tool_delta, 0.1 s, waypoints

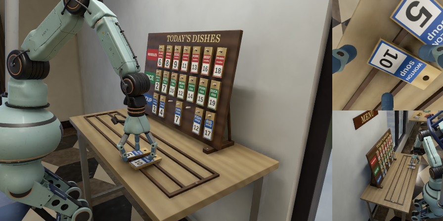R -98 391 748, 0 100 0, 78 0 62, 84, tips 0 -50 146, 43 25 146, -44 25 146. Base. Camera 1201, 0 29 96, 100 -1 0

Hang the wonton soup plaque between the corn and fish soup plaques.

R500500510500499500491t500508500i493496500m508496500 B500500500
